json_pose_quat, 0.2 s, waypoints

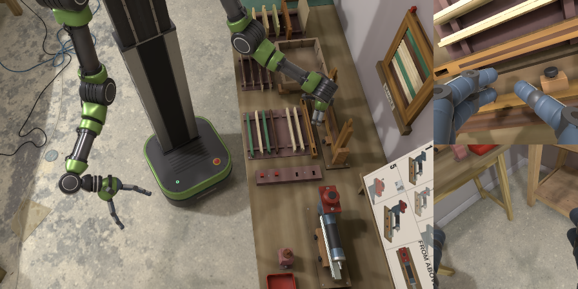R 516 -347 186, 74 37 -56, 41 -91 -6, 126, tips 0 -75 146, 12 74 147, -12 74 147. L 499 487 93, 14 -12 -98, -62 76 -18, 17, tips 0 18 145, 12 -17 147, -12 -16 147. Base. Camera 1074 -216 1395, -46 18 -87, 48 88 -7
{"right": {"position": [0.516, -0.347, 0.186], "rotation": [0.121, -0.867, -0.171, -0.451], "gripper": 0.126, "thumb": [0.000, -0.075, 0.146], "index": [0.012, 0.074, 0.147], "middle": [-0.012, 0.074, 0.147]}, "left": {"position": [0.499, 0.487, 0.093], "rotation": [0.046, -0.334, 0.938, -0.080], "gripper": 0.017, "thumb": [0.000, 0.018, 0.145], "index": [0.012, -0.017, 0.147], "middle": [-0.012, -0.016, 0.147]}, "base": [0.000, 0.000, 0.000]}

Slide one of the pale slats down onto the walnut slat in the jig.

{"right": {"rotation": [0.121, -0.867, -0.171, -0.452]}, "left": {"position": [0.491, 0.474, 0.089], "rotation": [0.059, -0.479, 0.872, -0.080], "thumb": [0.000, 0.017, 0.145], "index": [0.012, -0.016, 0.147], "middle": [-0.012, -0.017, 0.146]}}
